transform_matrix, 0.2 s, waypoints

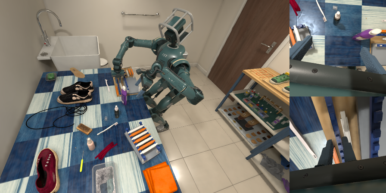R 510 -15 797, 0 0 -100, -100 0 0, 22. L 428 369 1015, 50 -8 -86, -18 -98 -1, 110. Base. Camera 622 1001 1594, -27 -67 -69, -96 28 10
right matrix: 0.002 -1.000 -0.004 0.510 -1.000 -0.002 0.001 -0.015 -0.001 0.004 -1.000 0.797; gripper: 0.022
left matrix: 0.849 -0.178 0.497 0.428 -0.157 -0.984 -0.084 0.369 0.504 -0.007 -0.864 1.015; gripper: 0.110
base: 0.000 0.000 0.000

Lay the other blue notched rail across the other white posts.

right matrix: 0.002 -1.000 -0.004 0.510 -1.000 -0.002 0.001 -0.013 -0.001 0.004 -1.000 0.785
